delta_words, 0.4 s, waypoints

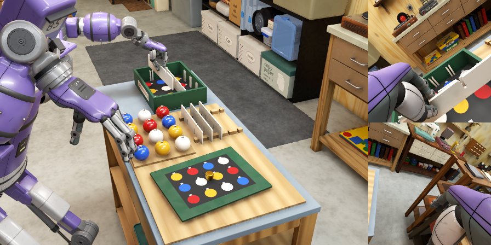R -162 417 596, 0 100 0, 96 0 -29, 96, tips 15 -12 123, 21 106 124, 4 106 125, -13 107 122. L -120 692 1554, 5 100 2, -93 5 -36, 0, tips 15 -39 124, 24 -54 125, 6 -53 126, -10 -43 56. Base. Camera 825, -1 53 85, 100 2 0

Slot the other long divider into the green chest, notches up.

R right 0 L down 7 near 1 tipaway 1 cw 3 tipright 1t501489497i499505498m499507496r500500500 B500500500
